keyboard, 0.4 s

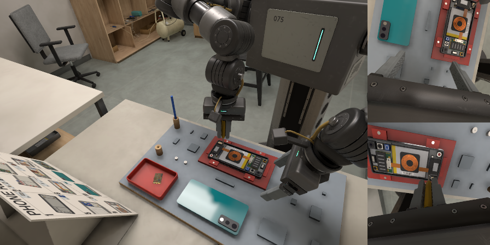R 74 464 472, 0 100 0, -98 0 18, 14. L 169 452 296, -38 88 27, 55 -2 84, 94. Camera 552, -7 65 76, 99 10 0

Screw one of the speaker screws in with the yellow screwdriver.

R> d1 r2 w1 q42 x13
